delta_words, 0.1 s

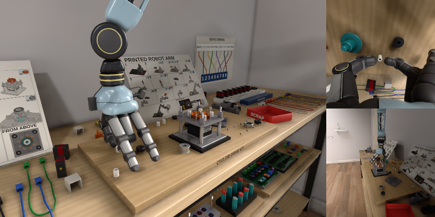R -128 258 494, 0 100 -1, 67 -1 -74, 18, tips 0 -22 158, 30 124 157, 0 19 160, -30 124 157. Camera 293, 0 29 96, 100 1 0

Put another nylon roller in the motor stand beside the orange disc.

R away 1 close 11t500506500i500500500m500495500r500500500
